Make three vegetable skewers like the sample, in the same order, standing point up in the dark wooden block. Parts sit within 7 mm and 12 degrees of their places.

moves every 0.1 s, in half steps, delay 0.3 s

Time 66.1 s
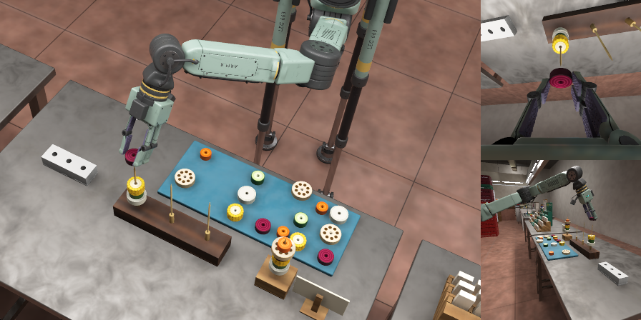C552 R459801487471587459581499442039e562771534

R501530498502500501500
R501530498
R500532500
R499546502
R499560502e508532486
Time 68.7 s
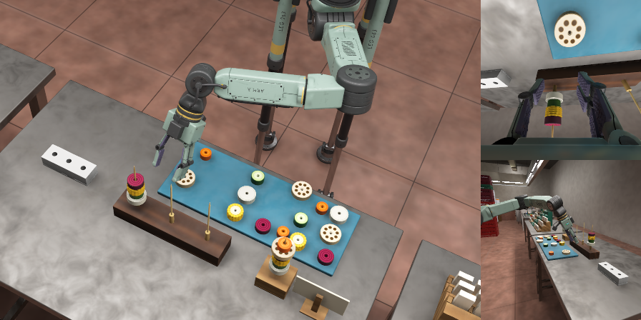C552 R479840506471586459582500442060e587783527

R511512509500498500500
hold
hold
R500500500
R500502500
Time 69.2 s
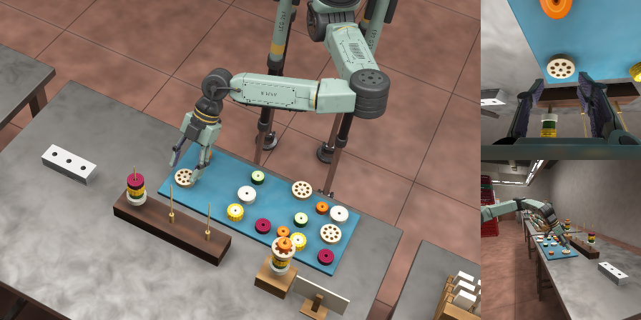C552 R488849512471586459582500443060e595786527

R500514500e500514497
R500526500
R500534500
R499530502
R499520502
hold
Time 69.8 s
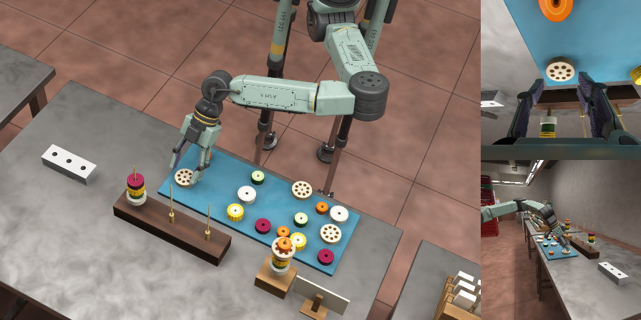C552 R488851512471586459582500443060e595788527

hold
R500498500500500500486
hold
hold
hold
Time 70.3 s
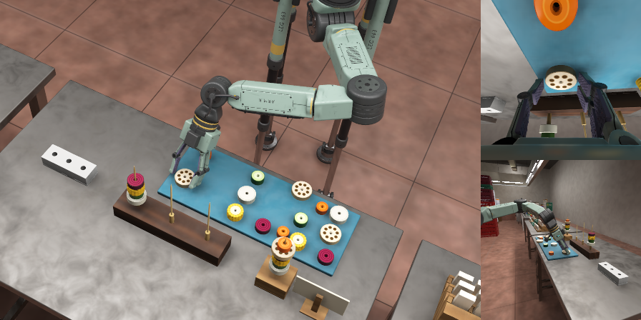C552 R488856513471586459582500443060e594790526

hold
hold
hold
R500484500
R498464499
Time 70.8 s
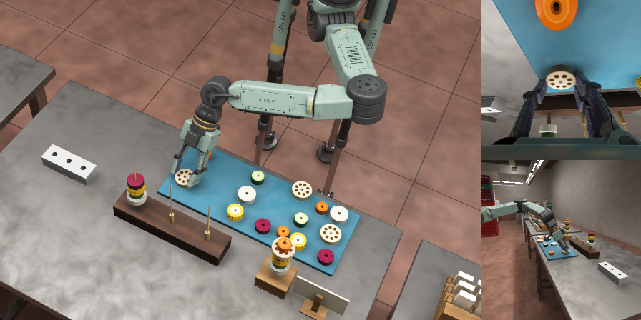C552 R488856513471586459582500443048e594790526

R489436491
R476418482
R464410475500502500500
R458408473
R456410471
